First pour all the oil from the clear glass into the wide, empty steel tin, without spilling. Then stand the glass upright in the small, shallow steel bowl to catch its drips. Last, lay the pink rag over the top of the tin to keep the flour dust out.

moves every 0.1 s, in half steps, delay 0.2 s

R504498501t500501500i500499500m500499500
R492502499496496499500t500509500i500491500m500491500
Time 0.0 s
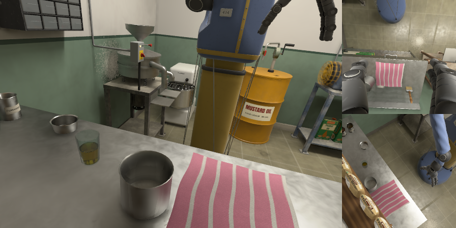C526 R597491413500600501596500472152t500408677i515590678m485590678e519359482

R473506498490490499500t500512500i500488500m500488500
R451512494482484498500t500511500i500489500m500489500
R434518491476478496500t500509499i500490499m500490499e429494523
R424520488472474495500t500507500i500489500m500489500e417498527
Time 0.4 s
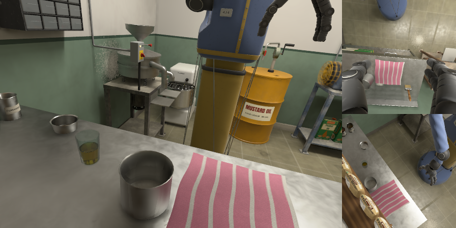C526 R591493412501600493598498479136t500420677i515579679m485579679e513358484

R422520487472474495500t500506500e411504528
R424522488472474495500t500506500e407510526
R426522488472474495500t500498500i500499500m500499500e394526522
R428522489472476497500t500506501i500492500m500492500e373554515
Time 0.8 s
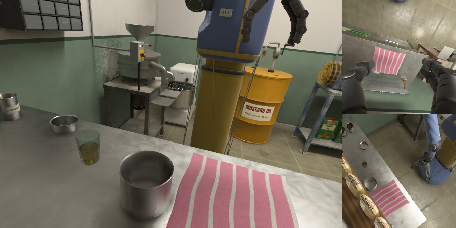C526 R572499407509595472600491503117t500429677i515568678m485568678e494358491

R428522487473476498500t500502500i500499500m500499500
R425524486473478498500t500503500i500499500m500499500
R418528488472478497500t500501499i500503500m500503500
R411536488470480496500e376570543
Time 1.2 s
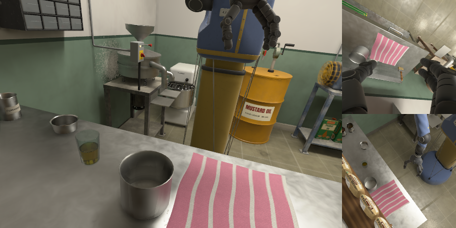C526 R555504404518588456597491523112t500431677i515566679m485566679e469368496

R405542488470484496500e377578548
R403544487469488498500e381588549
R403548487469492498500e388594552
R406552490473498499500e399598551
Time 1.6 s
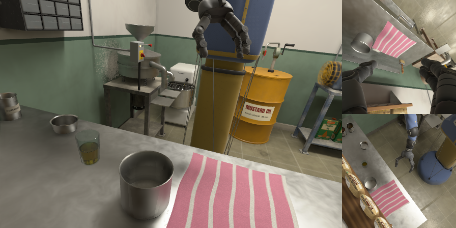C526 R537512401525577442594495534113t500432677i515567679m485567679e444383506

R410554491475504498500e410600548
R412556492475508498500e419598547
R413558495477512501500e432598541
R415562495479518499500e443596534
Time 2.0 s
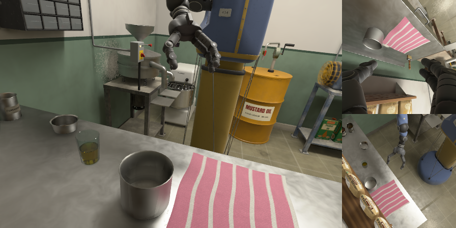C526 R516524398525564428594501533113t500432677i515567678m485567679e425403517

R417564496482524498500e453594527
R419566496482528498500e465592516
R423568498483532501500e475586505
R424570500484534499500e482586498
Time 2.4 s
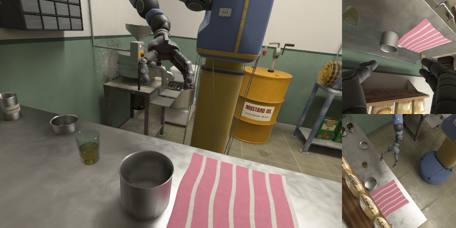C526 R494540396510553415599504514113t500432677i515567678m485567678e416421522

R425570498484536499500e485588493
R423568498484536499500e497588484
R425568496485536499500e504582476
R428566495485534499500e513576468
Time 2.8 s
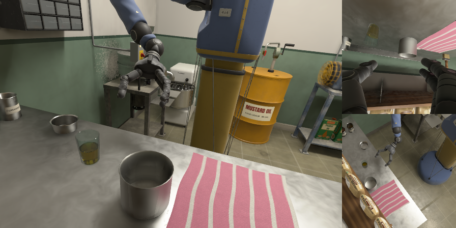C526 R478553396490544411599504491113t500432677i515567678m485567678e413439521

R434562495485532499500e514572463
R444554496486528498500e516568470
R461536498490520499500e507562492
R478522497494514500500e501556504
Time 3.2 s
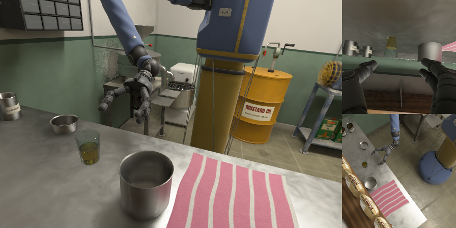C526 R461569395468536413594501466113t500432677i515567678m485567678e415454515

R492506497e500532500
Re502512501
hold
hold
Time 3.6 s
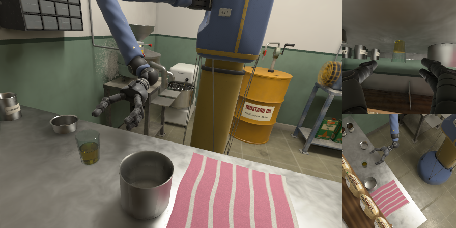C526 R459571395464535413592500462113t500432677i515567678m485567678e415460516

hold
hold
R504494501
R506492502
hold
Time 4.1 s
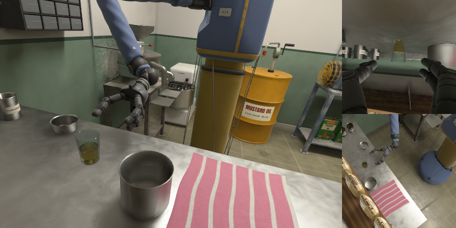C526 R459570395464534413592500462113t500432677i515567678m485567678e415460515

hold
R502498501t500502500
R497502491t500506500i500496500m500496500e494522513
R491508476e490544524
R484514459e492558525
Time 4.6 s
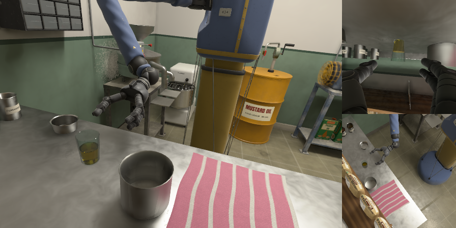C526 R459570394464534413592500462110t500434677i515567678m485567678e415462516

R480518447i500496500m500496500e496566524
R476520439i500496500m500496500e503564511
R474520439t500501500i500496500m500496500
R477516442t500502500i500496500m500496500
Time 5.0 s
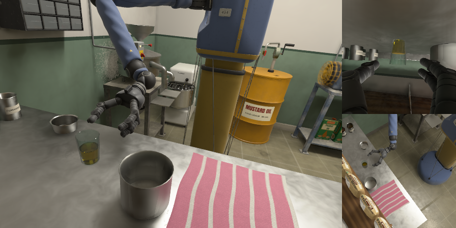C526 R455574384464535413592500461102t500437677i515562678m485562678e415474520

R481508449t500503500i500496500m500496500
R487506462499500502500t500503500i500496500m500496500
R492502474t500503500i500496500m500496500
R496498488t500503500i500496500m500496500
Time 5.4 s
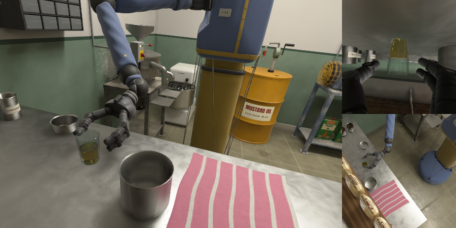C526 R449578372464534413592500461096t500439677i515558678m485558678e417479516

Rt500503500i500496500m500496500
Rt500503500i500495500m500495500
Rt500503500i500495500m500495500
Rt500503500i500495500m500495500
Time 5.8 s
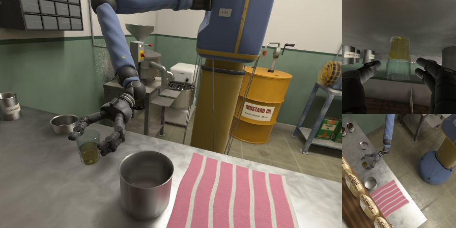C526 R448579370464534413592500461087t500443677i515553678m485553678e418479515

R504496501t500505500i500495500m500495500
Rt500505500i500495500m500495500
Rt500505500i500495500m500495500
R502496501t500505500i500495500m500495500
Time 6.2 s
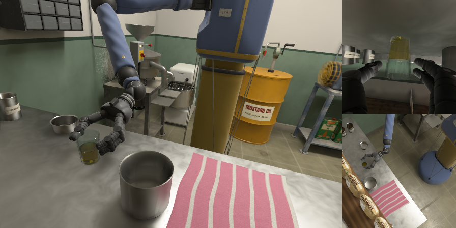C526 R448579369464534413592501461077t500448677i515547678m485547678e418479515

Rt500505500i500495500m500495500
Rt500505500i500495500m500495500
Rt500505500i500495500m500495500
Rt500505500i500495500m500495500
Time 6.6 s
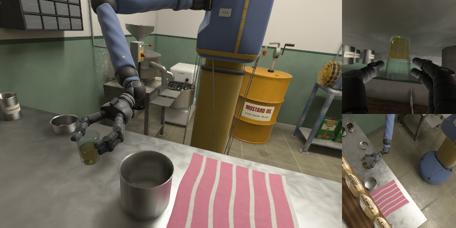C526 R448579369464534413592501461065t500453677i515542678m485542678e418479515

Rt500505500i500494500m500494500
Rt500505500i500494500m500494500
R504494501t500499500i500494500m500500499
R506484500t500505499i500496499m500496499e501494498
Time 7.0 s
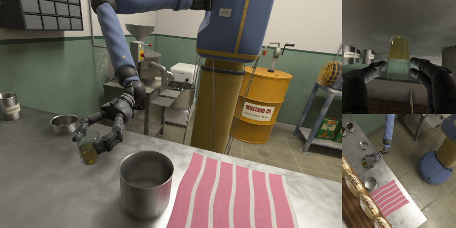C526 R448579369464534413592501461057t500458677i515536679m485538679e418479515

R511470497t500515497i500490497m500489497e499488497
R519452494t500525494i500485495m500483496e496484501
R526438492t500526493i500483495m500481495e494482504
R532422487i500481495m500481495e495476503
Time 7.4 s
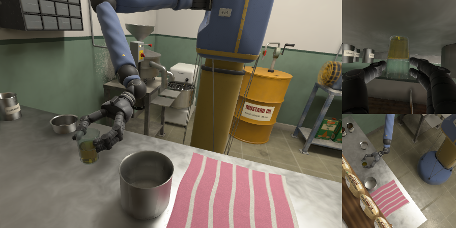C526 R450574369464534413592500461054t500459676i515535678m485536678e417476515

R542414482499498497500e496472499
R554420476499498496500
R564428471501496496500
R576444466500494494500e518500470
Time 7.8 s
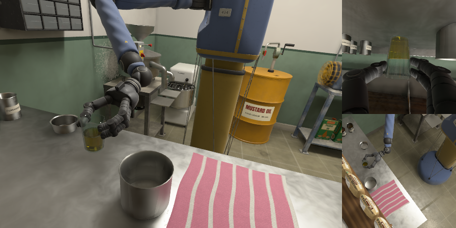C526 R458557364465534413593499462053t500460676i515535678m485536678e417471515

R584460462501494492500e525506462
R589476460501494492500e531514456
R592486459499492489500e534518454
R590488458499490489500e536518455
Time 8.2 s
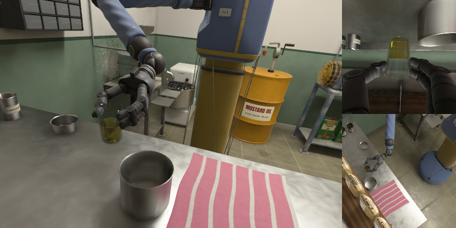C526 R473549357470536412594495466053t500460676i515535678m485536678e422471507

R589490460499490489500e535516457
R588490462499492489500e537520457
R586492463502492488500e539520458
R576492468501494484500e532520468
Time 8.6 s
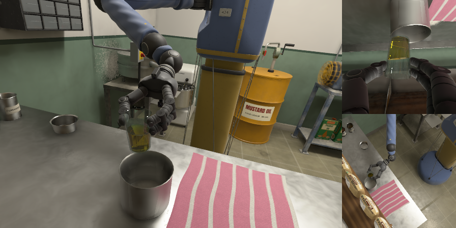C526 R495548346479538410595486472053t500460676i515535678m485536678e429475497

R561494474501494477500e523524480
R543500485504496470500e509532499
R523500493503498465500e499530510
R509502499503498472500
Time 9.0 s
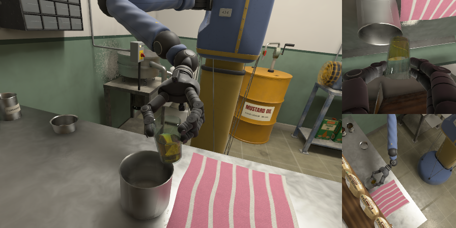C526 R509547340489542410592471475053t500460676i515535678m485536678e434479493

R506502502502498480500
R506498502499498489500
hold
R504496501500500500500
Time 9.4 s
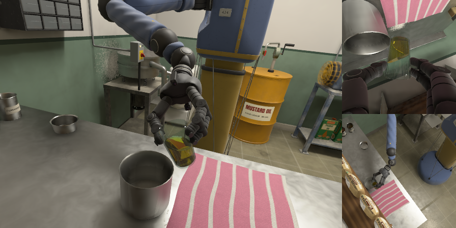C526 R510548340497545411587457475053t500460676i515535678m485536678e433483495

hold
hold
hold
hold
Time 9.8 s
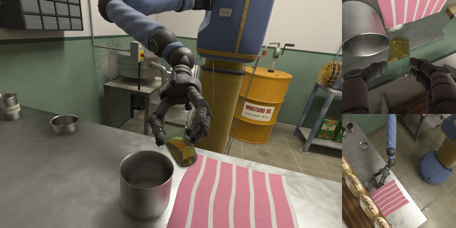C526 R510549339497545411587456475053t500460676i515535678m485536678e433483495

R501504503501500490500
R502514501502500480500
R499520502503500472500
R499520502504500468500e494526517
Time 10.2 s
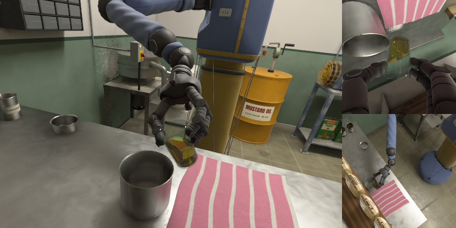C526 R510550340500546411584452475053t500460676i515535678m485536678e433485497

R497520501505500466500e494526517
R500512500502500467500e494526517
R499506502503500472500
R499498502502500475500
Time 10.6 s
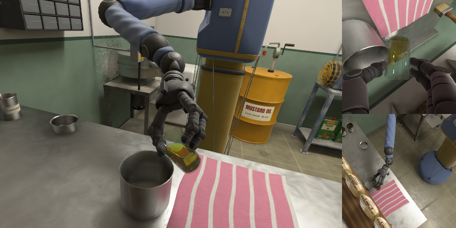C526 R510555339511547412570434473053t500460676i515535678m485536678e431491501

R499494502502500475500
R497494501503500478500
R496490501503500478500
R497492501501498477500
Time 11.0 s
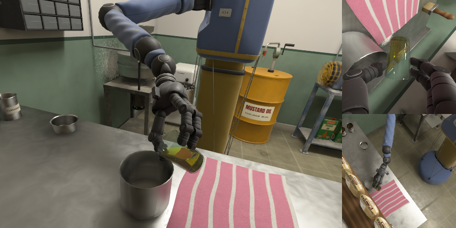C526 R509556339519546413556422471053t500460676i515535678m485536678e430494504

R497494501501498477500
R497492501501500477500e497508508
R497492501503500478500e497506508
R497492501503500478500
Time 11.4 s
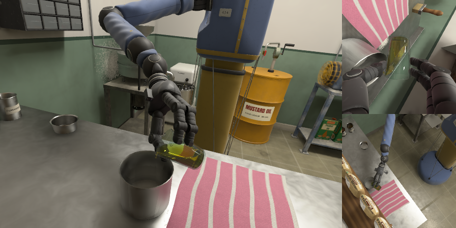C526 R508554339528543414542414470053t500460676i515535678m485536678e429496507

R497494501503500478500
R496494501501500477500
R496492501501500477500
R495494503503500478500
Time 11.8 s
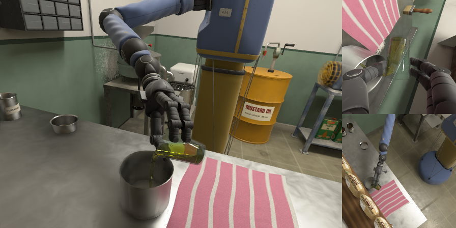C526 R507554339535540415527409468053t500460676i515535678m485536678e428499509

R496494501503500478500
R496494501501500477500
R497496501502500475500
R495496503502500473500
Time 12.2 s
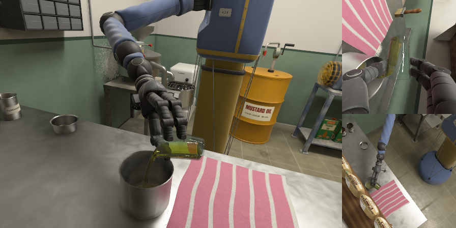C526 R506553339541535416511407466053t500460676i515535678m485536678e428503512

R492494499502500469500e506524508
R489498501502500467500
R491498501502500467500
R492498499503500465500
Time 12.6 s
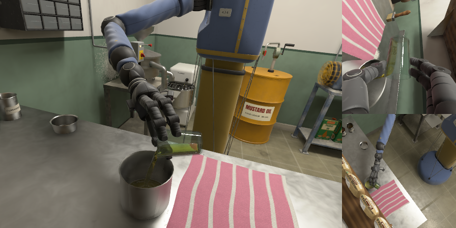C526 R504552339548527417491407464053t500460676i515535678m485536678e429508514

R492498499503500465500
R491498501504500468500
R496496501502500473500
R497498501501500479500
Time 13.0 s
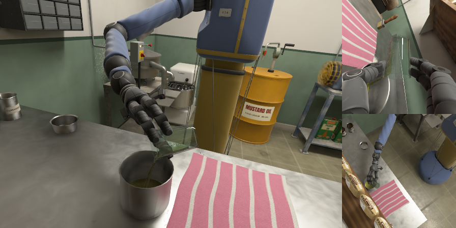C526 R501552338554517417468413462053t500460676i515535678m485536678e432516516

hold
hold
R502494501
hold
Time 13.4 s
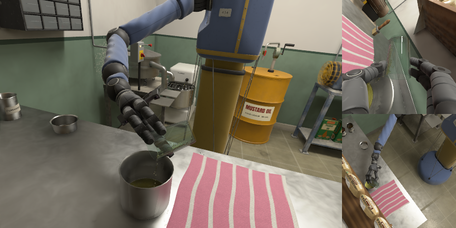C526 R501553338555511417458418461053t500460676i515535678m485536678e433519517

hold
hold
hold
hold
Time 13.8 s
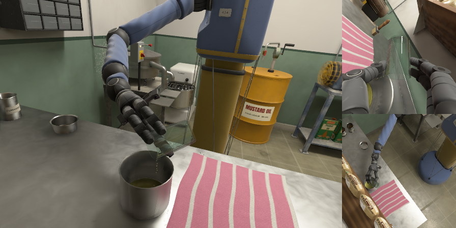C526 R500552338555511417458418461053t500460676i515535678m485536678e433519517

hold
hold
hold
hold
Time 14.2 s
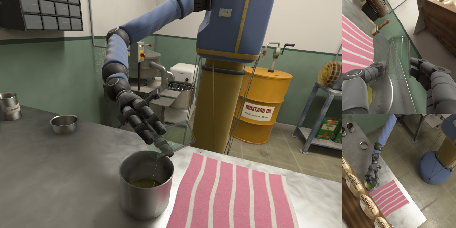C526 R500552338555511417458418461053t500460676i515535678m485536678e433519517

hold
hold
hold
hold
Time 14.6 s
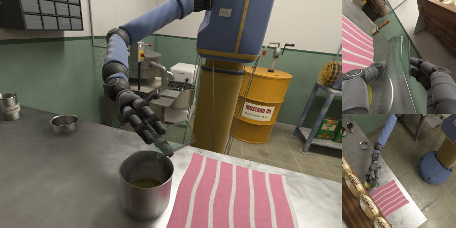C526 R500552338555511417458418461053t500460676i515535678m485536678e433519517

hold
hold
hold
hold
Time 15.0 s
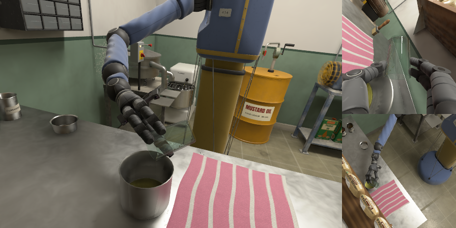C526 R500552338555511417458418461053t500460676i515535678m485536678e433519517

hold
hold
hold
hold
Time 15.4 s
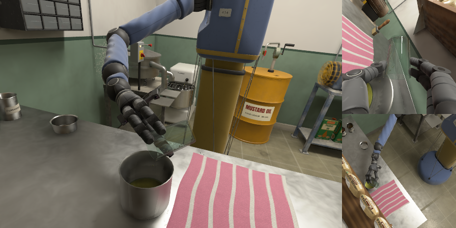C526 R500552338555511417458418461053t500460676i515535678m485536678e433519517

hold
hold
hold
hold
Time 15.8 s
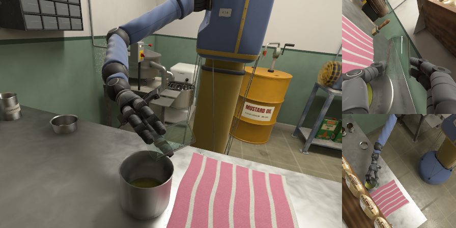C526 R500552338555511417458418461053t500460676i515535678m485536678e433519517

hold
hold
hold
hold
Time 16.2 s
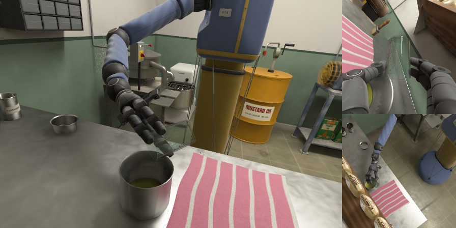C526 R500552338555511417458418461053t500460676i515535678m485536678e433519517

hold
hold
hold
hold
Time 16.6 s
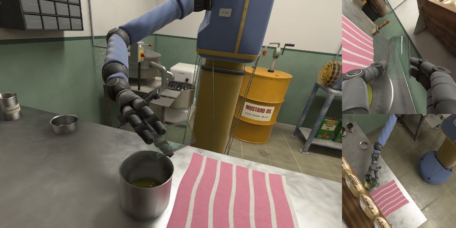C526 R500552338555511417458418461053t500460676i515535678m485536678e433519517

hold
hold
hold
hold
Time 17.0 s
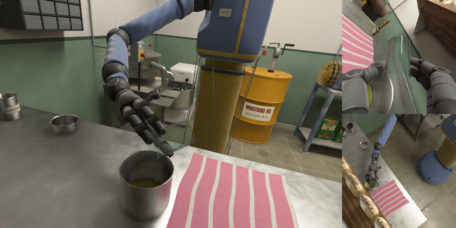C526 R500552338555511417458418461053t500460676i515535678m485536678e433519517

hold
hold
hold
hold
